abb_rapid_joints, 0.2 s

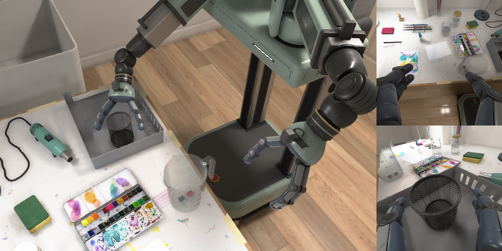R joints 0 56 108 80 -51 -19, 600 14 70, 46 76 -46, 84 -54 -6, 126, tips 0 -75 146, 12 74 147, -12 74 147. L joints 58 93 13 36 -77 22, 432 522 310, 64 -7 -77, -11 -99 0, 101, tips 0 60 146, 12 -59 147, -12 -58 147. Torso joints 715. Camera 758 783 902, -32 -59 -74, -88 48 0
T_ROB_R: MoveAbsJ [0.3,56.3,107.6,80.4,-51.0,-19.1], vmax, fine, tool0;
T_ROB_R: g_MoveTo 126.1;
T_ROB_R: Set_thumb [0.0,-75.3,145.5];
T_ROB_R: Set_index [11.5,74.0,146.7];
T_ROB_R: Set_middle [-11.5,74.1,146.6];
T_ROB_L: MoveAbsJ [58.3,93.1,13.3,36.4,-76.5,21.8], vmax, fine, tool0;
T_ROB_L: g_MoveTo 101.4;
T_ROB_L: Set_thumb [0.0,59.9,145.7];
T_ROB_L: Set_index [11.5,-58.9,147.0];
T_ROB_L: Set_middle [-11.5,-58.4,146.9];
Set_torso [715.0];

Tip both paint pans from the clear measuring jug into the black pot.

T_ROB_R: MoveAbsJ [1.5,56.4,101.4,79.8,-52.1,-19.4], vmax, fine, tool0;
T_ROB_R: Set_thumb [0.0,-75.2,145.6];
T_ROB_R: Set_index [11.5,73.9,146.8];
T_ROB_R: Set_middle [-11.5,73.6,146.7];
T_ROB_L: g_MoveTo 101.9;
T_ROB_L: Set_thumb [0.0,60.1,145.7];
T_ROB_L: Set_index [11.5,-59.2,146.9];
T_ROB_L: Set_middle [-11.5,-58.8,146.9];
